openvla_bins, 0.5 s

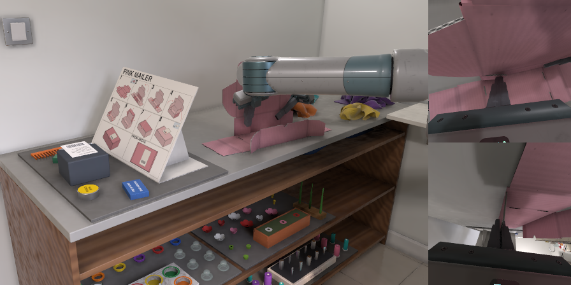R 265 -111 1706, -69 67 -27, 56 25 -79, 2. L 131 -78 1593, -3 65 76, 87 -36 34, 0. Base. Camera 1381, 2 -94 -35

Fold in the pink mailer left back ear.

128 128 128 128 128 128 0 135 106 77 114 131 121 0 128 128 128
